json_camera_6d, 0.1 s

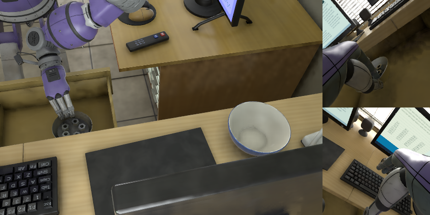R -341 -102 618, -4 60 80, 22 78 -58, 96, tips 15 -12 123, 21 106 124, 4 106 125, -13 107 122. L -288 22 939, 15 84 52, -36 -44 82, 0, tips 15 -40 125, 17 -53 123, 4 -49 120, -12 -62 122. Camera 853, 4 -60 -80
{"right": {"position": [-0.341, -0.102, 0.618], "rotation": [0.974, -0.158, 0.164, 0.225, 0.781, -0.582], "gripper": 0.096, "thumb": [0.015, -0.012, 0.123], "index": [0.021, 0.106, 0.124], "middle": [0.004, 0.106, 0.125], "ring": [-0.013, 0.107, 0.122]}, "left": {"position": [-0.288, 0.022, 0.939], "rotation": [-0.923, 0.304, -0.235, -0.355, -0.441, 0.824], "gripper": 0.000, "thumb": [0.015, -0.040, 0.125], "index": [0.017, -0.053, 0.123], "middle": [0.004, -0.049, 0.120], "ring": [-0.012, -0.062, 0.122]}}

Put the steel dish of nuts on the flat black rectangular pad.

{"right": {"position": [-0.341, -0.102, 0.618], "rotation": [0.974, -0.158, 0.164, 0.225, 0.781, -0.583], "gripper": 0.096, "thumb": [0.015, -0.012, 0.123], "index": [0.021, 0.106, 0.124], "middle": [0.004, 0.106, 0.125], "ring": [-0.013, 0.107, 0.122]}, "left": {"position": [-0.289, 0.019, 0.937], "rotation": [-0.923, 0.307, -0.234, -0.355, -0.439, 0.825], "gripper": 0.000, "thumb": [0.019, -0.070, 0.110], "index": [0.020, -0.039, 0.116], "middle": [0.005, -0.039, 0.113], "ring": [-0.012, -0.062, 0.122]}}
